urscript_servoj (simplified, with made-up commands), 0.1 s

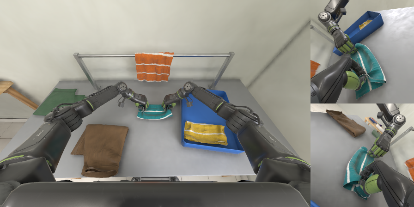R joints 55 25 -67 60 99 -63 -71, 526 -89 35, -2 6 -100, 0 100 6, 0, tips 17 44 121, 21 59 125, 4 58 125, -13 53 122, -27 55 110. L joints 58 26 -73 61 103 -59 -72, 528 88 34, 0 -6 -100, 0 100 -6, 0, tips 16 -44 121, 20 -59 126, 4 -57 125, -13 -53 122, -28 -55 110. Torso joints 469. Base. Head 0 52. Camera 100 0 651, 61 0 -79, 0 -100 0
right: servoj([0.9640, 0.4402, -1.1684, 1.0480, 1.7210, -1.1014, -1.2456])
right: rq_move(255)
right: set_thumb([0.017, 0.044, 0.121])
right: set_index([0.021, 0.059, 0.125])
right: set_middle([0.004, 0.058, 0.125])
right: set_ring([-0.013, 0.053, 0.122])
right: set_little([-0.027, 0.055, 0.110])
left: servoj([1.0139, 0.4597, -1.2817, 1.0584, 1.8047, -1.0367, -1.2613])
left: rq_move(255)
left: set_thumb([0.016, -0.044, 0.121])
left: set_index([0.020, -0.059, 0.126])
left: set_middle([0.004, -0.057, 0.125])
left: set_ring([-0.013, -0.053, 0.122])
left: set_little([-0.028, -0.055, 0.110])
set_torso([0.469])
set_base([0.000, 0.000, 0.0000])
set_head([0.0004, 0.9085])

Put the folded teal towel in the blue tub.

right: servoj([0.9778, 0.4485, -1.1648, 1.0689, 1.7213, -1.1203, -1.2299])
right: set_thumb([0.018, 0.061, 0.113])
right: set_index([0.020, 0.044, 0.120])
right: set_middle([0.005, 0.050, 0.122])
right: set_ring([-0.013, 0.053, 0.121])
right: set_little([-0.027, 0.054, 0.110])
left: servoj([1.0330, 0.4657, -1.2829, 1.0769, 1.7988, -1.0577, -1.2262])
left: set_thumb([0.018, -0.063, 0.112])
left: set_index([0.020, -0.043, 0.119])
left: set_middle([0.005, -0.051, 0.122])
